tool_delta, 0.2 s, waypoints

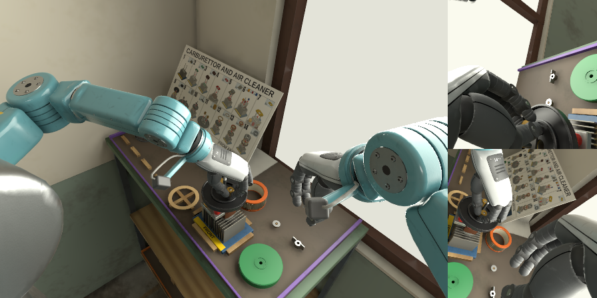R 146 354 283, 0 100 0, -16 0 99, 22, tips 15 28 125, 24 65 125, 7 66 126. L 28 456 407, 6 97 24, -100 4 7, 2, tips 22 -41 122, 24 -58 123, 6 -58 124. Base. Camera 620, 2 64 77, 100 -4 0

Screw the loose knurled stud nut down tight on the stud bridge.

R499500501500500500501t500500500i500500500m500500500 L498498500506501521498t499498499i499500500m500501499 B500500500
